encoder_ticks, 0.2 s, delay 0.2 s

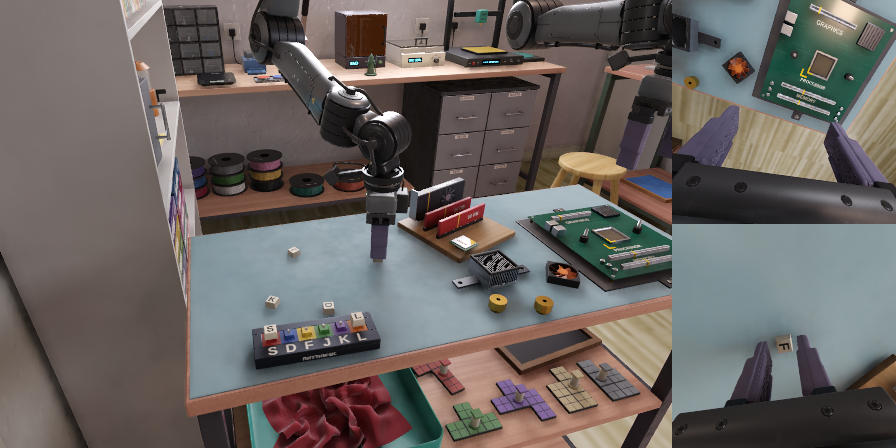R joints -14 8 -5 92 -27 -76 -27, 323 -230 30, 0 0 -100, -86 51 0, 30. L joints 18 -4 -12 85 1 -103 12, 524 139 217, 0 0 -100, 0 100 0, 94. Torso joints 701. Base. Camera 908 -599 472, -78 38 -50, 43 90 0
1890,2137,1996,3092,1741,1188,1745,30,2255,2005,1908,3013,2062,872,2181,94,701,0,0,2048

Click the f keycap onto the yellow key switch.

1902,2149,1978,3056,1757,1217,1746,30,2255,2005,1908,3013,2062,872,2181,94,701,0,0,2048
